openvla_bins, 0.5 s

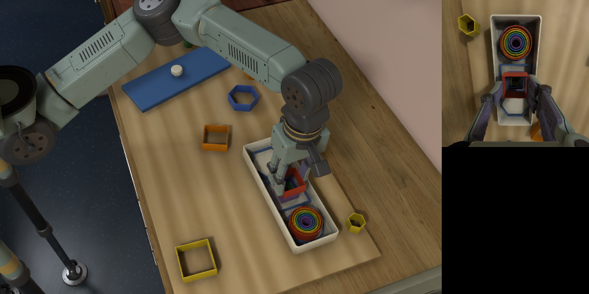R 133 58 883, -1 60 80, -93 29 -23, 45. Base. Camera 1727, 1 -60 -80

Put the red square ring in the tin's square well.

127 137 142 128 129 129 90 128 128 128
